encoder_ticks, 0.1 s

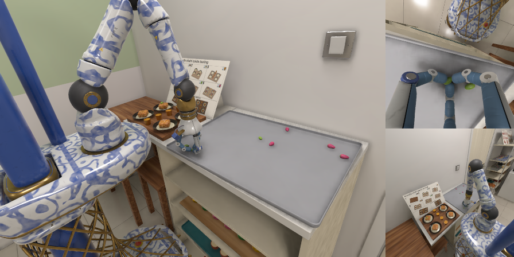R joints 6 32 -25 138 47 18 -151, 327 -147 4, 1 0 -100, 22 98 0, 11, tips 0 -14 132, 11 7 132, -11 7 133. Torso joints 587. Base. Camera -90 -699 460, 55 70 -46, 75 -65 -11
2121,2409,1769,3619,2582,2247,333,11,0,-14,132,11,7,132,-11,7,133,587,0,0,2048

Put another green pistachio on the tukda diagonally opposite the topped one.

2102,2416,1762,3603,2576,2258,356,9,0,-14,133,11,6,132,-10,6,132,587,0,0,2048
